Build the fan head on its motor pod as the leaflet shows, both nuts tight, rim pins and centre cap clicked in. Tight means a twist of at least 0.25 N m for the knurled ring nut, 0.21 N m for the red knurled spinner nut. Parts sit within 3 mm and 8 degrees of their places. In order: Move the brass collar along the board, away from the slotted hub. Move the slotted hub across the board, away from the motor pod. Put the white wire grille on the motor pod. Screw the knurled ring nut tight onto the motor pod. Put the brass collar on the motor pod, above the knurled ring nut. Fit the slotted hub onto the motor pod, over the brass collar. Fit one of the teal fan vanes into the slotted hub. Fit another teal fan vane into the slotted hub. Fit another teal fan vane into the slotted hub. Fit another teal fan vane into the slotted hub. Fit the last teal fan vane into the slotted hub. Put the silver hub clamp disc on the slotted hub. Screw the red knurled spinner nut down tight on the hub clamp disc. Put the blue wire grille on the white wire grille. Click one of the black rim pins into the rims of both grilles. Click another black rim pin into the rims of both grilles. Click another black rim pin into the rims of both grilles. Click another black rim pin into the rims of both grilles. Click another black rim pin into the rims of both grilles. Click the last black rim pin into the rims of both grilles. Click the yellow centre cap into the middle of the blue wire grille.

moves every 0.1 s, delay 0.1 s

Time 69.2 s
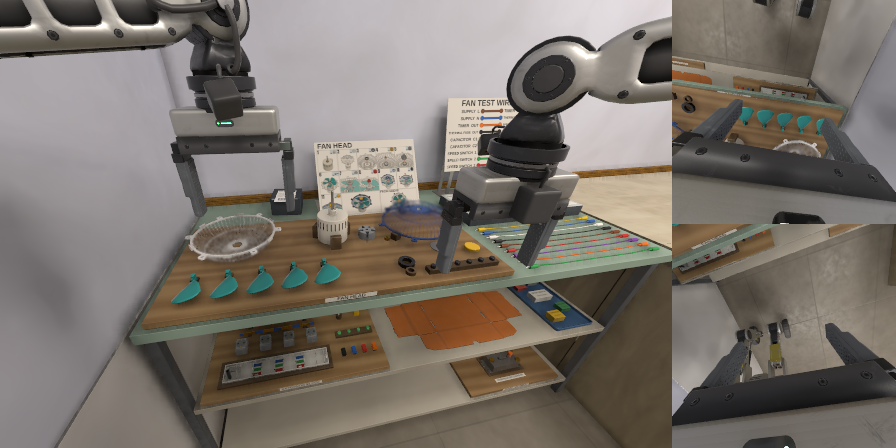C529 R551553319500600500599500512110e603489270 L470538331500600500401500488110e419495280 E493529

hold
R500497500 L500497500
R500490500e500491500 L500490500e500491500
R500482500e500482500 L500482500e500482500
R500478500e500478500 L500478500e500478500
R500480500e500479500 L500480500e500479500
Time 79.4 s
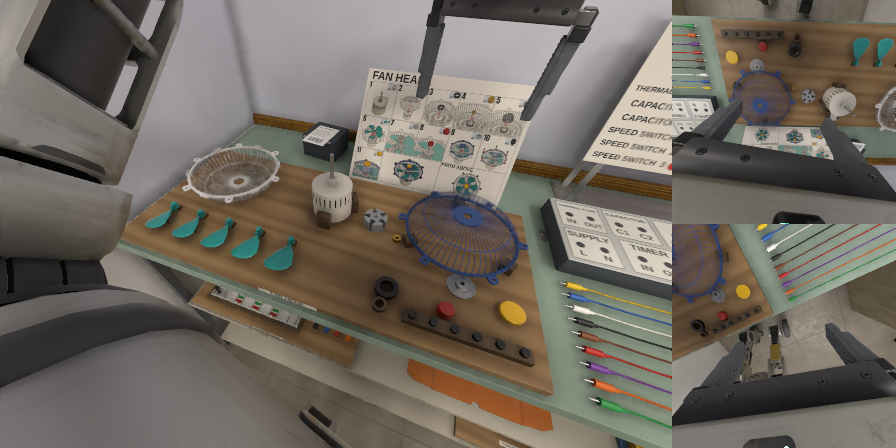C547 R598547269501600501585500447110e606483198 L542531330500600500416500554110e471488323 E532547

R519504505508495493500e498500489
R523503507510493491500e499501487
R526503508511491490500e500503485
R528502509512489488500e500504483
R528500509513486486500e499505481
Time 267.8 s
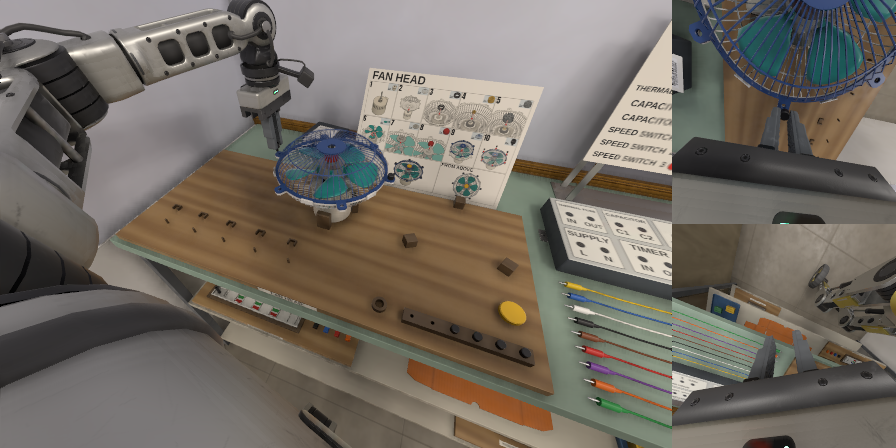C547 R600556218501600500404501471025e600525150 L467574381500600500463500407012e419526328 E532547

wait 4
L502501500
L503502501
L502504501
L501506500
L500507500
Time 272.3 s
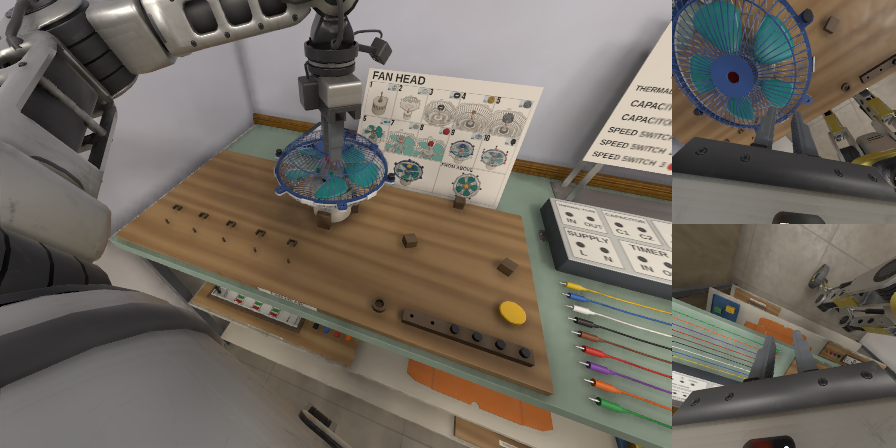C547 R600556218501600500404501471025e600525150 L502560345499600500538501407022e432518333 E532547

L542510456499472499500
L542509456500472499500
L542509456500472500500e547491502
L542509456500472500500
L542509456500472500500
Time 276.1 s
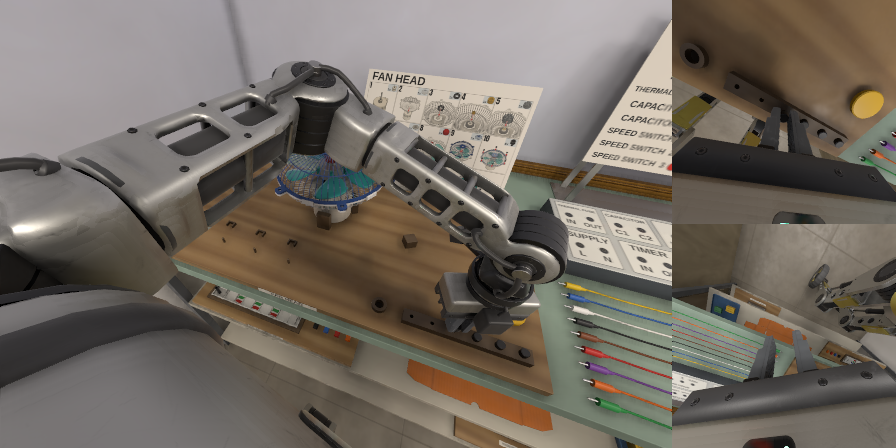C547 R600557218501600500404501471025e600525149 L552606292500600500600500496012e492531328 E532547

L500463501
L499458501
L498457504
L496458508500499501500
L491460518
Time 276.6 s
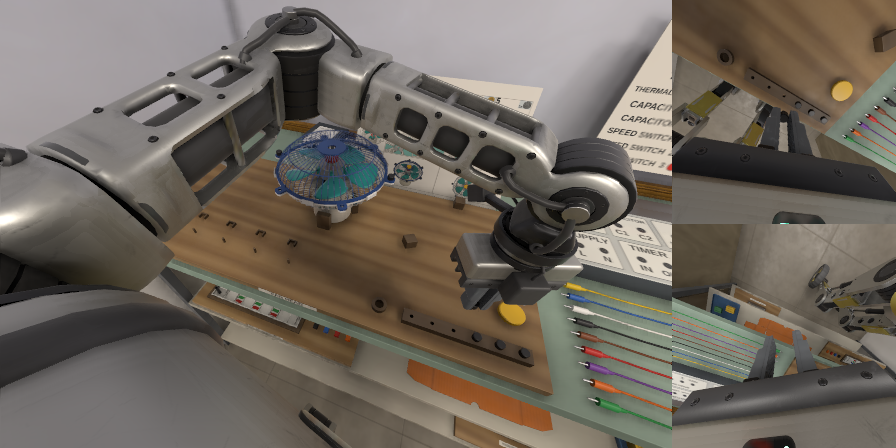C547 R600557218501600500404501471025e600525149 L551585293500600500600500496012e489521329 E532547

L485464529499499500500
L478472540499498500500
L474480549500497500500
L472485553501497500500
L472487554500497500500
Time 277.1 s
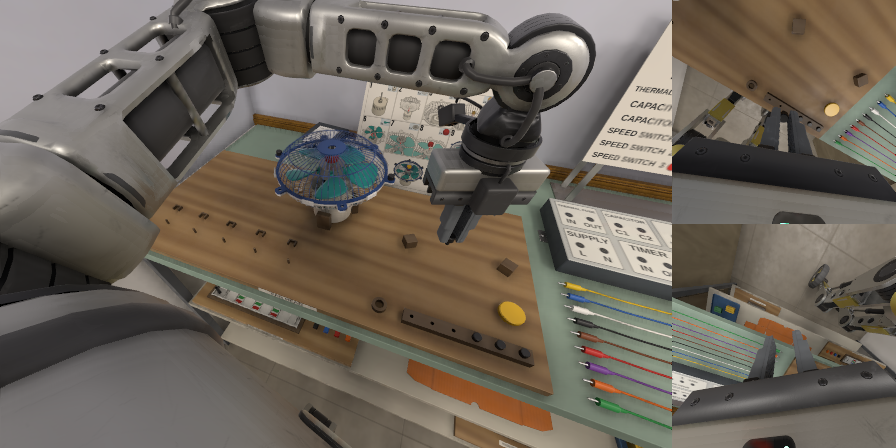C547 R600557218501600500404501471025e600525149 L541569313501600500600499500012e474514334 E532547

L472488554500498501500
L471488555500498501500
L471488555501497500500
L471488554501497500500
L472488554501497500500
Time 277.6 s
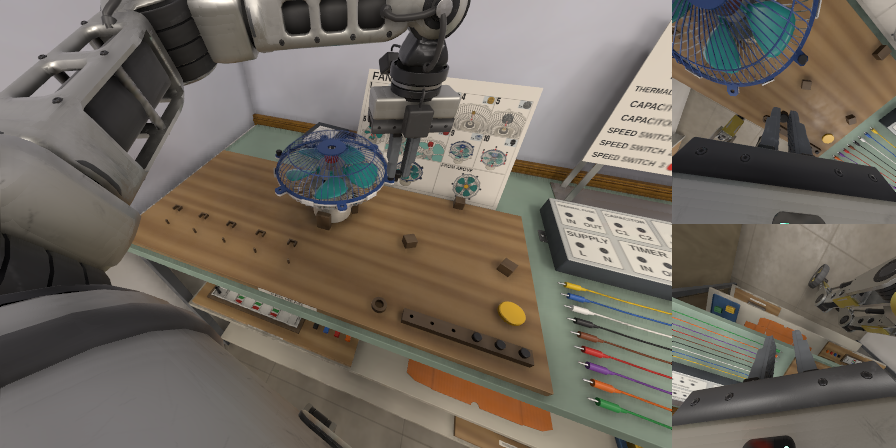C547 R600557218501600500404501471025e600525149 L525563342500600499600500505012e455514336 E532547

L472488554500497500500
L472487554500497501500
L471487554501498501500
L472488554501498500500
L472489553501497500500
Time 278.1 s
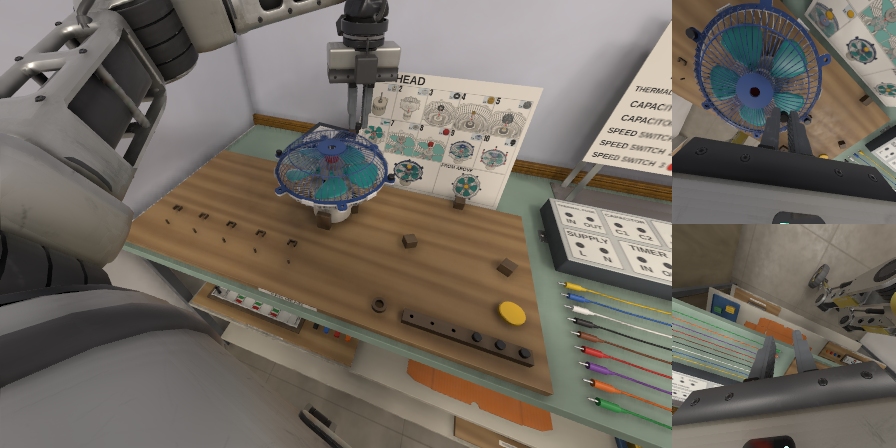C547 R600557218501600500404501471025e600525149 L510556371500600499600500509012e449514336 E532547

L475491549
L477494545501498501500
L481500539501498501500
L485511531
L488520526501499500500
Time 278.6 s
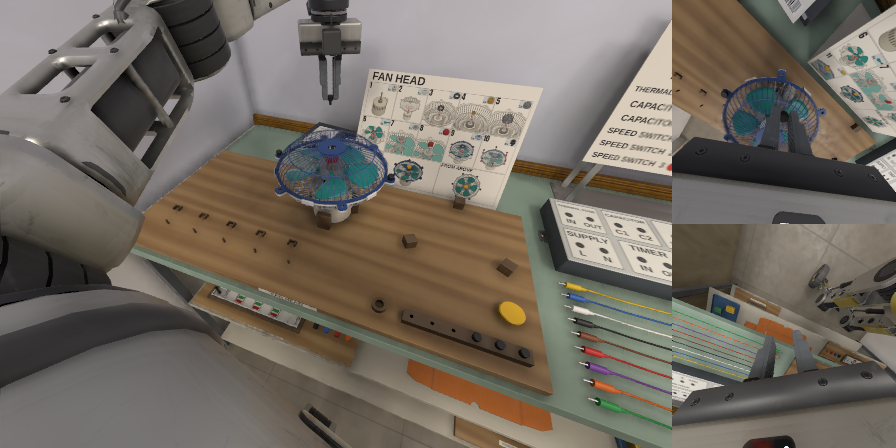C547 R600557218501600500404501471025e600525149 L497553395500600499599500513012e459513336 E532547

L492529519501499500500
L496538511
L498539505
L499533502
L501520500
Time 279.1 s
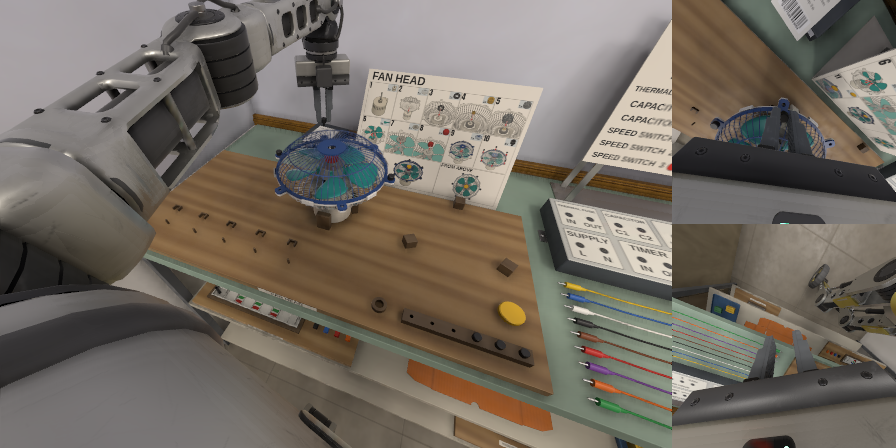C547 R600557218501600500404501471025e600525149 L494570402500600500599500514012e465521336 E532547

hold
L501501500
L500500500
hold
hold
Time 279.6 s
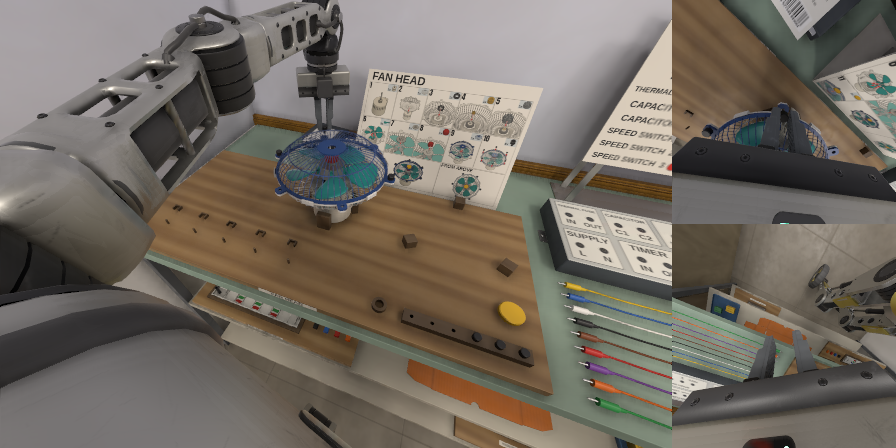C547 R600557218501600500404501471025e600525149 L494574402500600500599500514012e464523337 E532547

hold
L500501499
L499503499
L499505500
L499506500
L501506500
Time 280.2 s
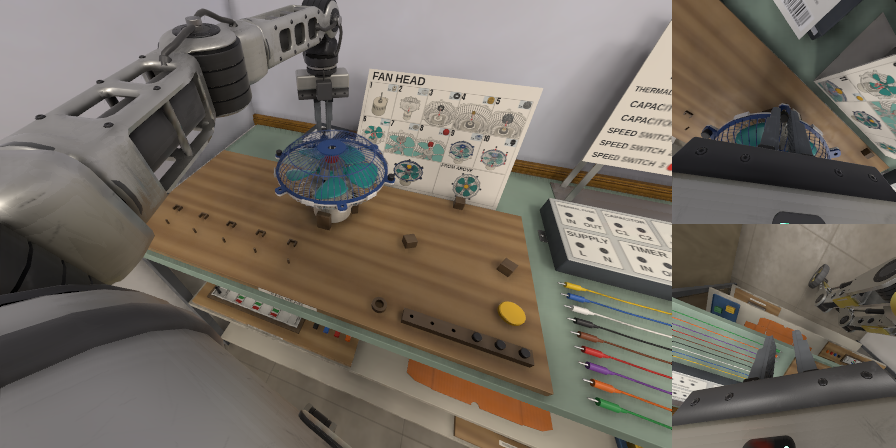C547 R600557218501600500404501471025e600525149 L494576402500600500599500514012e463524337 E532547

L500506500
L500507501
L500509502
L500510503
L499512503
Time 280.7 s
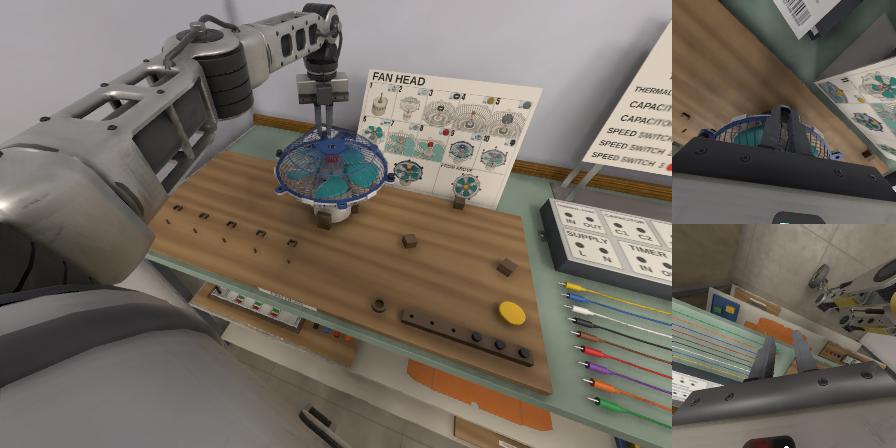C547 R600557218501600500404501471025e600525150 L494578403500600500599500514012e463525337 E532547

L500513502
L500514502499500500500
L500512501
hold
L501505499
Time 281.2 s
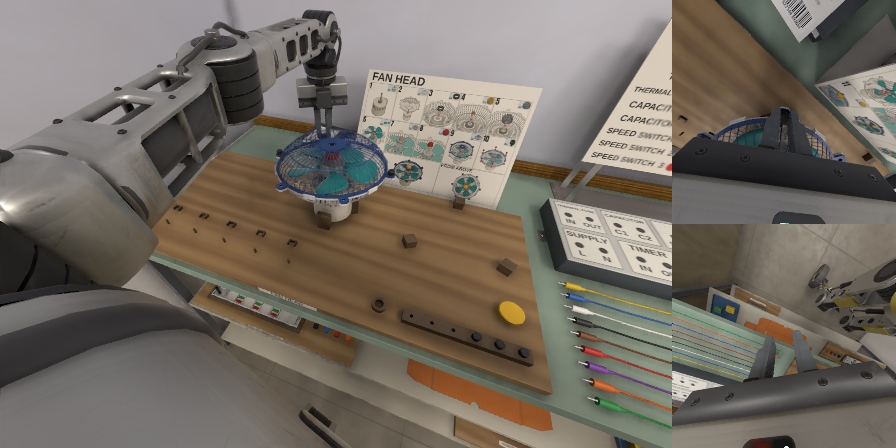C547 R600557218501600500404501471025e600525150 L493580404501600500599499515012e466527337 E532547

L501500498
L501497496
L501496496
L500497498
L500497500
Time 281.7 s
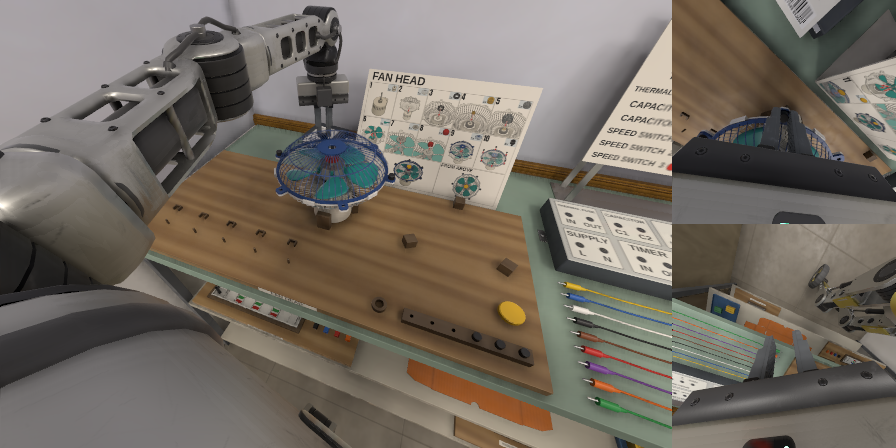C547 R600557218501600500404501471025e600525150 L494578402500600500599500514012e463526337 E532547

hold
hold
L501497501500500500510
L501497501500500500507
hold
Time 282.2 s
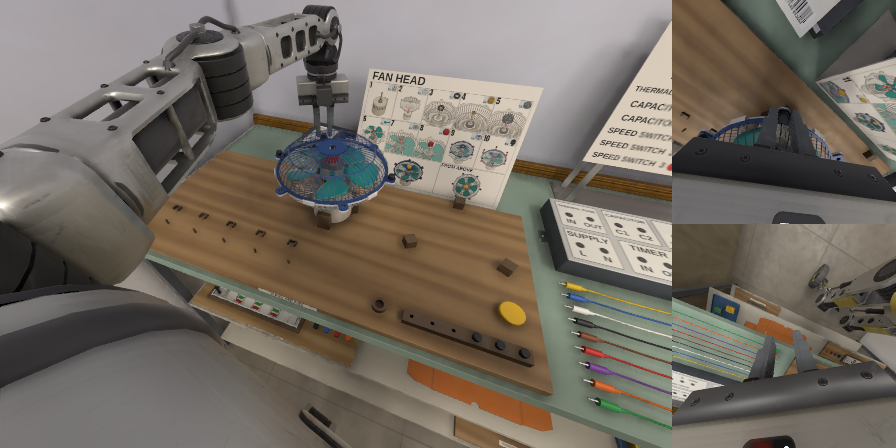C547 R600557218501600500404501471025e600525149 L494578402500600499599500514021e463526337 E532547

hold
L499499500
L500487500
L500473499
L502462497
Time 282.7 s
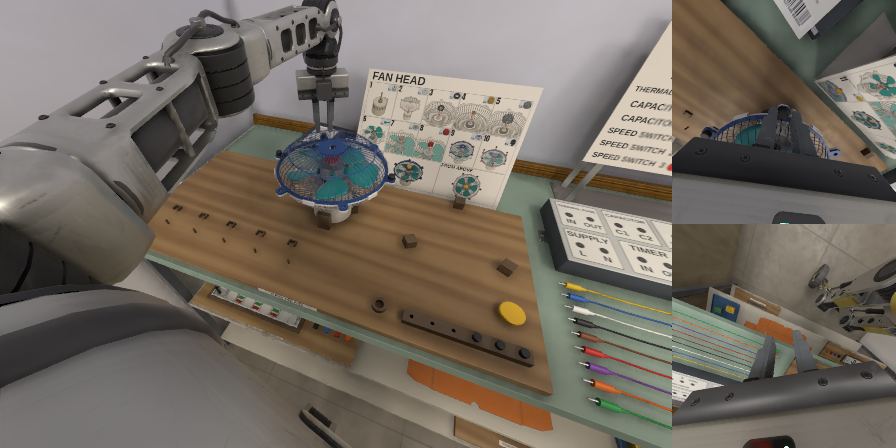C547 R600557218501600500404501471025e600525149 L494574402500600499599500515019e464524337 E532547

L505459493
L511464483500501500500
L516473473500501500503
L521485462500502500500e470488499
L527497453500502500500
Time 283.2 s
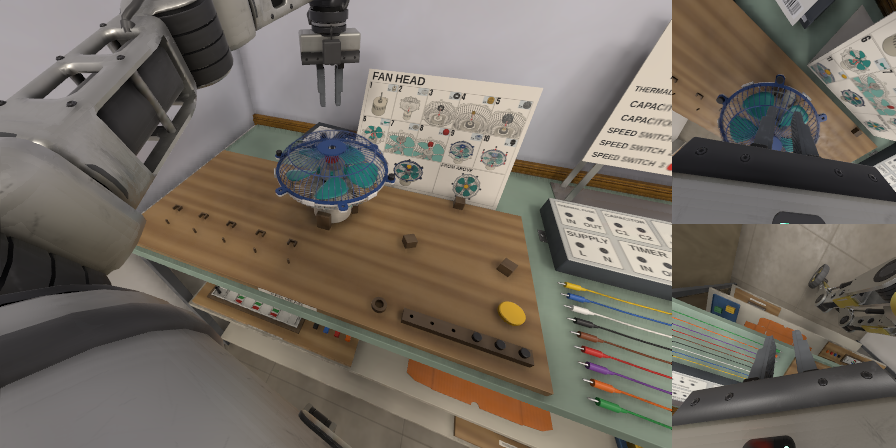C547 R600557218501600500404501471025e600525149 L499556393500600500599500513022e459515336 E532547

L531506447499502500500
L533509446499502500500
L533510445499503500500
L533510444
L533510444499502499500
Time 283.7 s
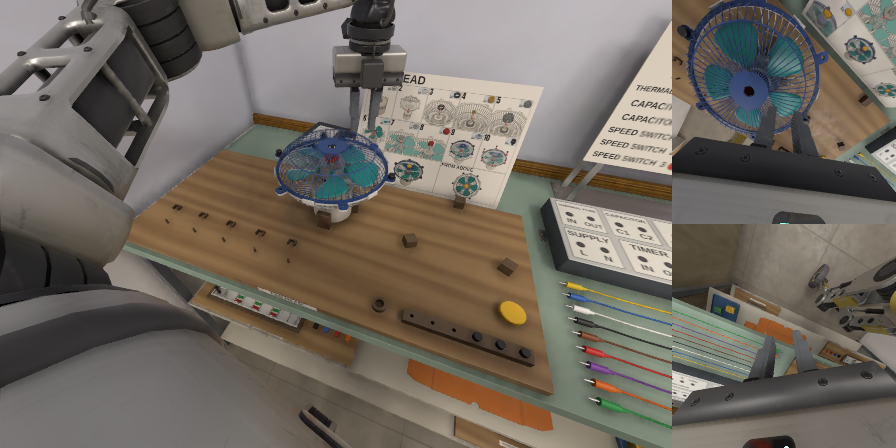C547 R600556218501600500404501471025e600525150 L516558365500600500600500509022e450513336 E532547

L534510444499503499500
L534510444499503500500
L533510445500503500500
L533510445
L533510445499502500500
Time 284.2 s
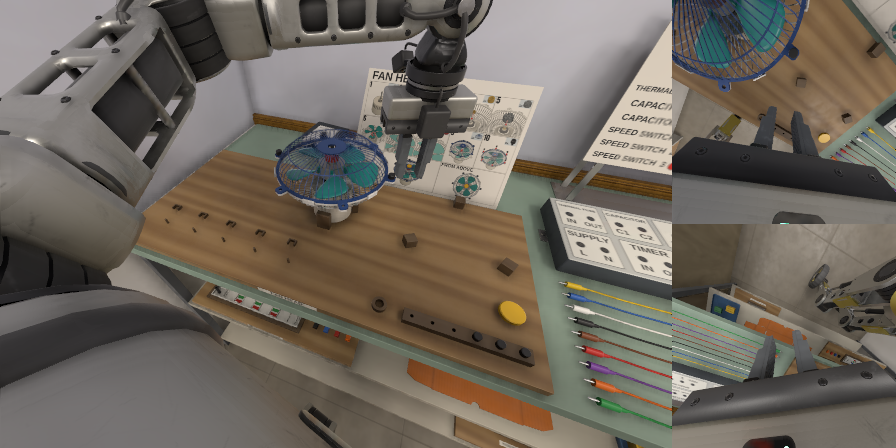C547 R600556218501600500404501471025e600525150 L533563335500600501600500504022e459513336 E532547

L533509445499503500500e537497493
L533509445499503500500e539496490
L532510446500503500500
L532512446500503500500
L529518451
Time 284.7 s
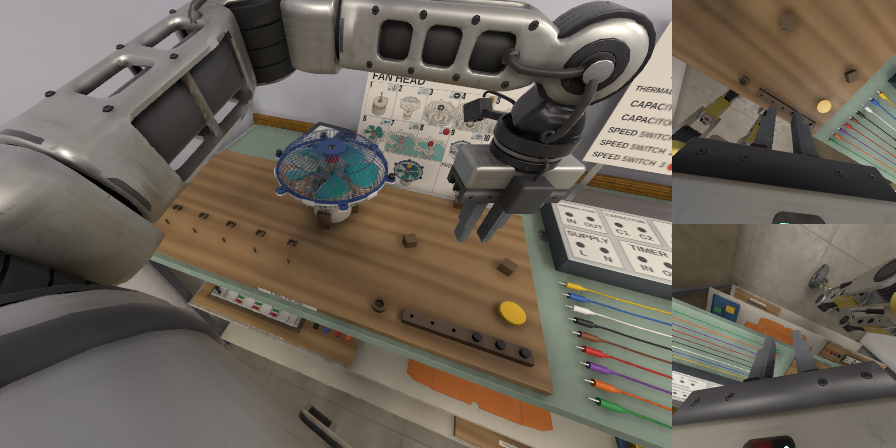C547 R600556218501600500404501471025e600525150 L550569306499600500600501499022e480512331 E532547

L524527460499502499500
L517536472
L510541483
L505544492
L502545498
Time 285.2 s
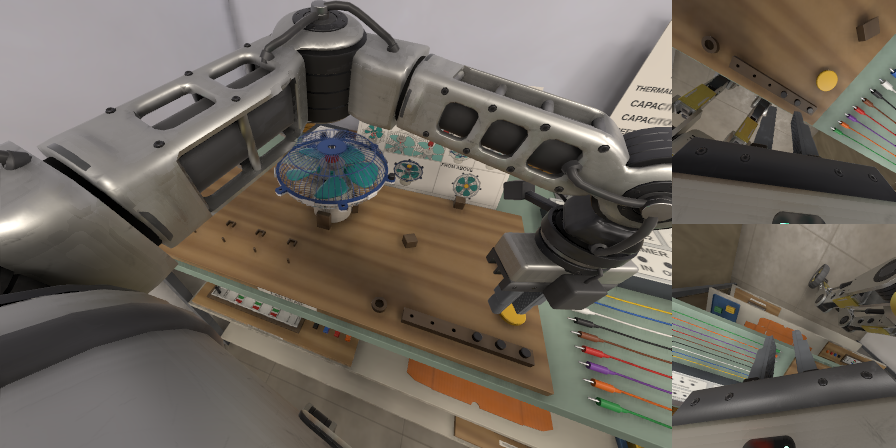C547 R600556218501600500404501471025e600525150 L560589289500600500600500497022e498522324 E532547

L500542500
L499535500
L500522500
L500509500
hold
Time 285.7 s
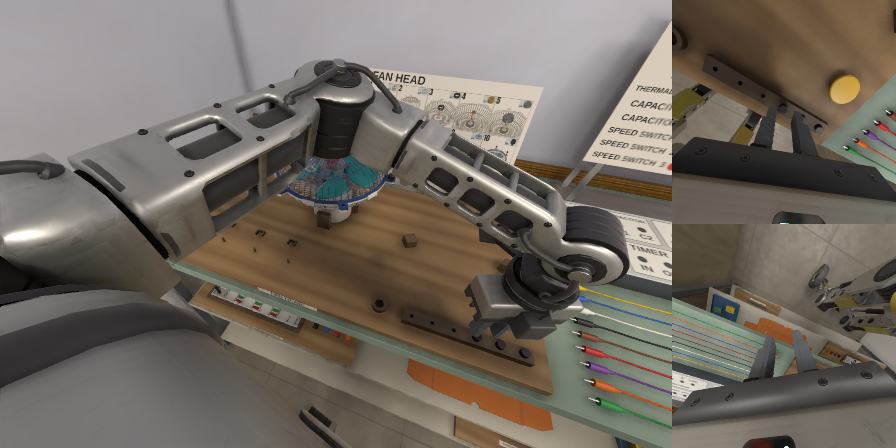C547 R600556218501600500404501471025e600525150 L560604289500600499600500497022e499530323 E532547

hold
hold
L500506500501500500500
L499512500
L499515500
L500512501
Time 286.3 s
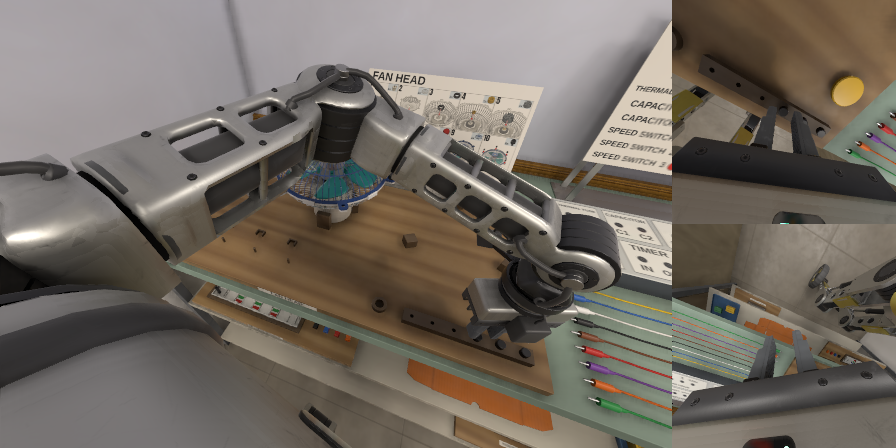C547 R600556218501600500404501471025e600525150 L560606289500600500600500497022e500531323 E532547

L500507500
L500502499500501500500
L500500500
L500500500500500500478
hold
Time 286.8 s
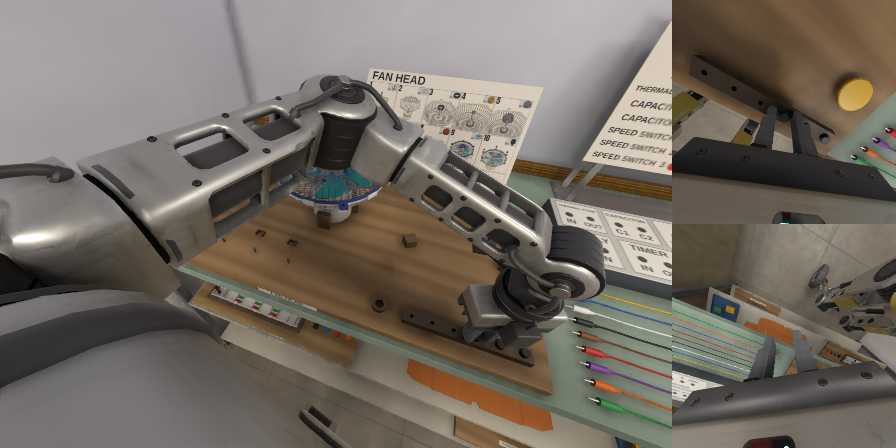C547 R600556218501600500404501471025e600525150 L560610289500600500600500496022e500533322 E532547

hold
hold
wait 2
L500494500
L500487501
L498482505500501500500
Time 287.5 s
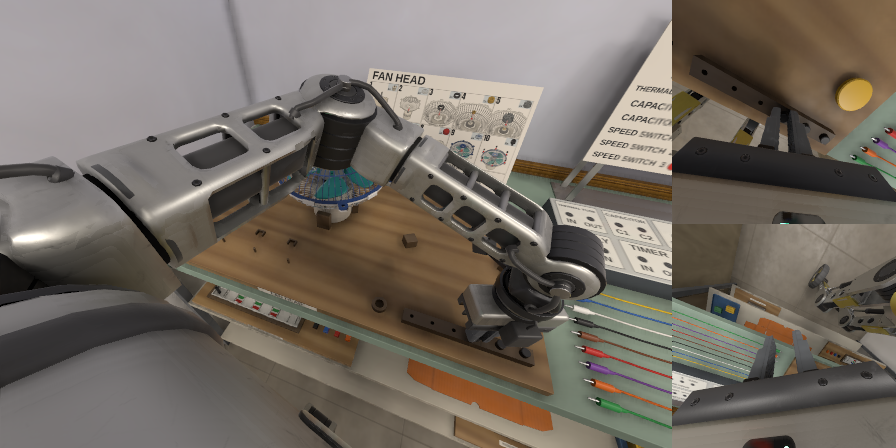C547 R600556218501600500404501471025e600525150 L560609289500600500600500496012e500533323 E532547

L495481513500503500500
L490479528500507500500
L485477542500511501500
L482475551500512501500
L481475553500513500500
